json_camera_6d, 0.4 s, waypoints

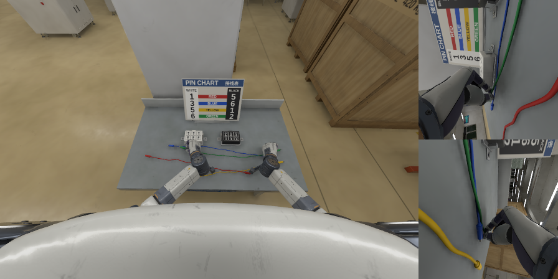R 377 73 825, 71 15 69, -23 -87 43, 0, tips 13 40 126, 16 55 126, 7 44 74, -10 40 66, -21 39 59. L -127 54 816, -68 10 73, -32 85 -42, 0, tips 13 -39 126, 16 -54 126, 6 -44 68, -10 -41 60, -21 -40 54. Base. Head 0 58. Camera 750, 0 -53 -85
{"right": {"position": [0.377, 0.073, 0.825], "rotation": [-0.666, 0.467, 0.582, -0.234, -0.871, 0.431], "gripper": 0.000, "thumb": [0.013, 0.040, 0.126], "index": [0.016, 0.055, 0.126], "middle": [0.007, 0.044, 0.074], "ring": [-0.010, 0.040, 0.066], "little": [-0.021, 0.039, 0.059]}, "left": {"position": [-0.127, 0.054, 0.816], "rotation": [0.657, 0.521, 0.546, -0.324, 0.848, -0.419], "gripper": 0.000, "thumb": [0.013, -0.039, 0.126], "index": [0.016, -0.054, 0.126], "middle": [0.006, -0.044, 0.068], "ring": [-0.010, -0.041, 0.060], "little": [-0.021, -0.040, 0.054]}, "base": [0.000, 0.000, 0.000], "head": [0.001, 1.011]}

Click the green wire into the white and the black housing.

{"right": {"position": [0.377, 0.067, 0.815], "rotation": [-0.672, 0.464, 0.577, -0.230, -0.872, 0.432], "gripper": 0.000, "thumb": [0.016, 0.049, 0.123], "index": [0.018, 0.044, 0.123], "middle": [0.007, 0.044, 0.069], "ring": [-0.010, 0.040, 0.061], "little": [-0.020, 0.039, 0.056]}, "left": {"position": [-0.127, 0.054, 0.817], "rotation": [0.662, 0.521, 0.539, -0.324, 0.847, -0.421], "gripper": 0.000, "thumb": [0.015, -0.050, 0.123], "index": [0.018, -0.044, 0.123], "middle": [0.006, -0.044, 0.068], "ring": [-0.010, -0.042, 0.060], "little": [-0.021, -0.041, 0.054]}, "base": [0.000, 0.000, -0.001], "head": [-0.002, 1.010]}
